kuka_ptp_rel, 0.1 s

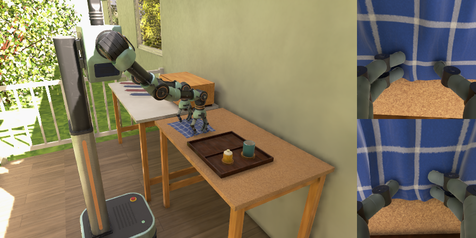R joints 37 -14 39 -11 -77 11, 577 -101 17, 0 0 -100, 100 0 0, 39, tips 0 -32 146, 12 23 147, -12 26 147. L joints 37 -13 40 -11 -78 10, 576 102 18, 0 0 -100, -100 1 0, 38, tips 0 32 146, 12 -22 147, -12 -25 147. Torso joints 830. Base. Camera -135 -1265 677, 40 83 -39, 90 -44 -2

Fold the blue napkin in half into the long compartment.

R: PTP_REL {A1 -0.32, A2 -0.04, A3 0.62, A4 -0.07, A5 -0.26, A6 -0.07}
R: GRIP(31.1)
R: SET_thumb({thumb_x 0.0, thumb_y 4.0, thumb_z -0.1})
R: SET_index({index_x 0.0, index_y 1.8, index_z -0.5})
R: SET_middle({middle_x 0.0, middle_y 2.5, middle_z -0.4})
L: PTP_REL {A1 -0.31, A2 -0.04, A3 0.60, A4 -0.07, A5 -0.25, A6 -0.07}
L: GRIP(30.1)
L: SET_thumb({thumb_x 0.0, thumb_y -6.3, thumb_z -1.7})
L: SET_index({index_x 0.0, index_y -0.7, index_z -0.9})
L: SET_middle({middle_x 0.0, middle_y 6.2, middle_z -1.1})
